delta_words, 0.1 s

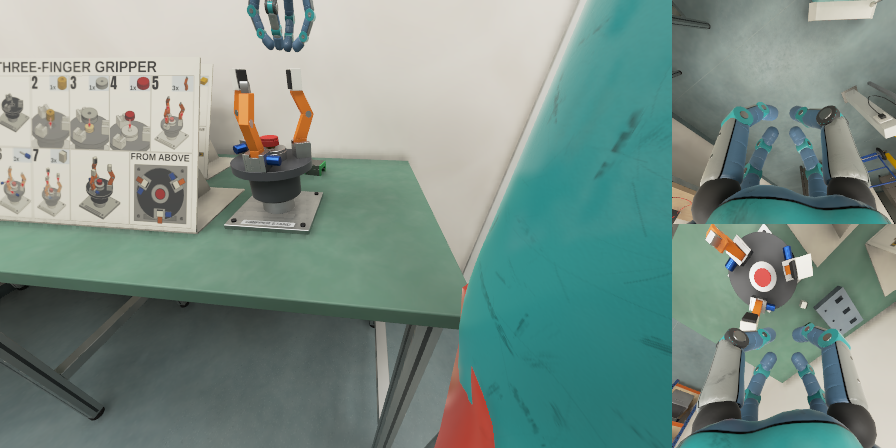R -87 -48 480, -6 100 4, 11 -3 99, 30, tips 0 -21 123, 22 0 123, 0 22 123, -21 0 123. L -535 -2 -182, -2 100 -4, 99 2 11, 23, tips 0 18 123, 18 0 123, 0 -18 123, -18 0 123. Base. Head -53 33. Camera 238, 0 55 84, 100 0 0

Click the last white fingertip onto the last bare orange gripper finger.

R left 8 down 15 away 17 tipnear 1 cw 15 tipleft 1 open 1t500500499i501500500m500500500r500500499 L right 0 open 1t500501500i501500500m500500500r500500500 B500500500 E500500
